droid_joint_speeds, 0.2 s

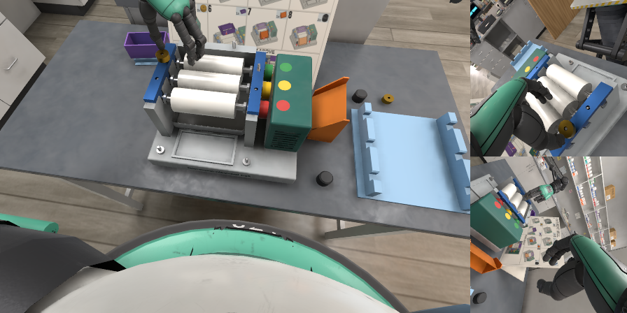R joints 91 87 -71 110 132 -57 -74, 473 -272 1123, 46 20 -87, 10 96 27, 33, tips 15 23 125, 23 71 125, 6 71 125, -10 40 66, -22 39 60. L joints 82 55 -69 94 118 -88 -71, 452 185 1006, -1 0 -100, 34 94 0, 66, tips 15 -4 124, 24 -84 126, 6 -84 125, -10 -40 66, -21 -39 59. Torso joints 266. Base. Head 9 60. Camera 107 11 1297, 40 8 -91, 15 -99 -1

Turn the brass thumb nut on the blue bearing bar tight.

[0.01, 0.00, 0.00, 0.02, -0.01, 0.00, 0.02, 0.65, 0.000, 0.000, 0.000, 0.000, 0.000, 0.000, 0.000, 0.000, 0.000, 0.000, 0.000, 0.000, 0.000, 0.000, 0.000, -0.05, 0.08, 0.03, 0.32, -0.01, 0.12, 0.20, 0.48, -0.004, -0.009, 0.004, 0.000, 0.000, 0.000, 0.000, 0.000, 0.000, 0.000, 0.000, 0.000, 0.000, 0.000, 0.000, 0.000, 0.000, 0.000, 0.00, 0.00, 0.00]
